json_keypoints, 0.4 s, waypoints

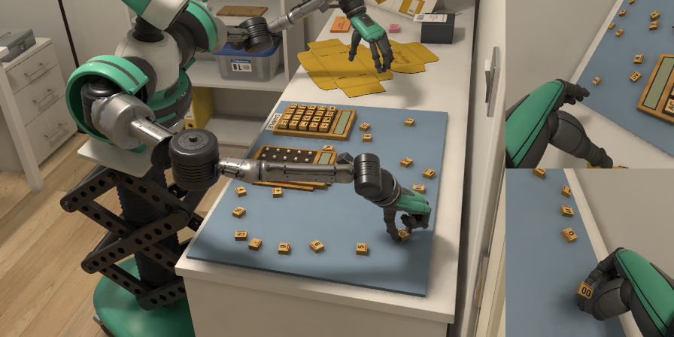R 730 -209 25, 1 0 -100, 69 72 1, 9, tips 15 29 125, 15 63 126, 6 43 74, -10 40 66, -22 39 59. L 555 385 142, -2 0 -100, -83 56 1, 96, tips 15 12 123, 21 -106 124, 4 -106 125, -12 -107 122, -28 -104 102. Base. Camera 803 -1206 844, -31 78 -55, 95 31 -9
{"right": {"points": [728.6, -209.2, 145.1, 719.6, -219.4, 25.0, 739.7, -198.4, 25.2], "thumb": [15.2, 29.1, 124.6], "index": [15.3, 63.0, 126.1], "middle": [6.1, 43.2, 73.9], "ring": [-9.8, 40.1, 66.1], "little": [-21.6, 39.4, 59.1]}, "left": {"points": [556.5, 384.9, 262.4, 506.7, 417.4, 143.2, 602.4, 352.0, 141.7], "thumb": [15.1, 12.0, 123.1], "index": [21.1, -105.7, 124.2], "middle": [4.0, -106.2, 125.3], "ring": [-12.5, -106.9, 121.5], "little": [-28.1, -104.4, 102.2]}, "base": [0.0, 0.0, 0.000]}

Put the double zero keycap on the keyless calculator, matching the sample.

{"right": {"points": [728.6, -209.2, 144.8, 722.6, -216.1, 24.8, 736.5, -201.7, 24.9], "thumb": [16.1, 42.9, 119.9], "index": [17.7, 48.4, 120.5], "middle": [6.1, 43.2, 70.9], "ring": [-9.8, 40.1, 63.1], "little": [-20.6, 39.4, 56.1]}, "left": {"points": [556.3, 384.4, 262.3, 506.4, 416.9, 143.0, 602.2, 351.5, 141.6]}, "base": [-0.3, -0.1, 0.001]}
